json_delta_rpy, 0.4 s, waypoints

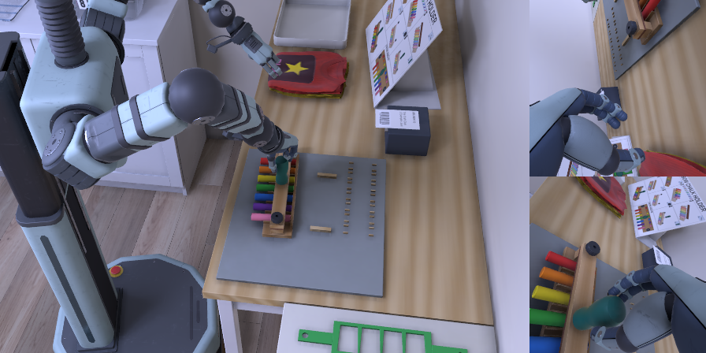R 472 -30 903, 0 -1 -100, 68 73 -1, 38, tips 12 14 104, 20 65 105, 5 64 105, -8 34 52. L 480 309 932, 45 27 -85, -50 86 0, 36, tips 13 -15 104, 20 -64 105, 5 -64 105, -8 -34 56. Base. Camera 379 -1062 1908, 4 70 -71, 100 -9 -4

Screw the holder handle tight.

{"right": {"position": {"x": -0.1, "y": 0.5, "z": 0.3}, "rotation": {"roll": 0.4, "pitch": 0.0, "yaw": 47.7}, "thumb": {"thumb_x": -0.5, "thumb_y": -0.5, "thumb_z": -0.4}, "index": {"index_x": 0.0, "index_y": 0.1, "index_z": 0.0}, "middle": {"middle_x": 0.5, "middle_y": 0.4, "middle_z": 0.0}, "ring": {"ring_x": 0.0, "ring_y": -0.4, "ring_z": 2.6}}, "left": {"position": {"x": 0.0, "y": 0.3, "z": 0.1}, "thumb": {"thumb_x": 0.0, "thumb_y": 0.3, "thumb_z": 0.0}, "index": {"index_x": 0.5, "index_y": -0.1, "index_z": 0.0}, "middle": {"middle_x": -0.2, "middle_y": -0.1, "middle_z": 0.0}, "ring": {"ring_x": 0.0, "ring_y": -0.1, "ring_z": -0.2}}, "base": {"forward": 0.0, "left": 0.1, "turn_left": 0.0}}
